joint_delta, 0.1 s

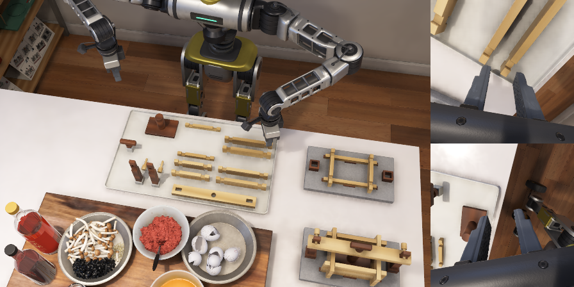R joints 139 62 -124 121 -66 89 -70, 350 -260 223, 0 0 -100, -84 -54 0, 32. L joints 99 68 -105 116 -90 83 -16, 386 298 91, 0 1 -100, -89 -45 0, 31. Torso joints 482. Base. Camera 1197 418 1432, -48 -19 -86, -30 95 -4

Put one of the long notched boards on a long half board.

R501500501499502501499500 L505456492517508491464500 T499 B500500500
